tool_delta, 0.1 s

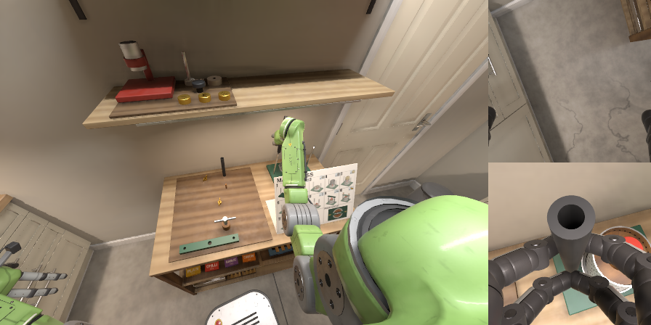R 190 527 662, 7 74 67, 100 -4 -6, 9, tips 18 -11 146, 18 14 145, -18 5 145, -18 -4 145. L -642 600 89, -16 96 23, 97 19 -15, 126, tips 18 74 147, 18 -74 147, -18 -74 147, -18 74 147. Base. Head -21 46. Camera 1676, 0 72 69, 100 0 0

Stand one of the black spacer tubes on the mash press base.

R500497502500500500491t500527484i501460474m500463472r500537472 L500500500 B500500500
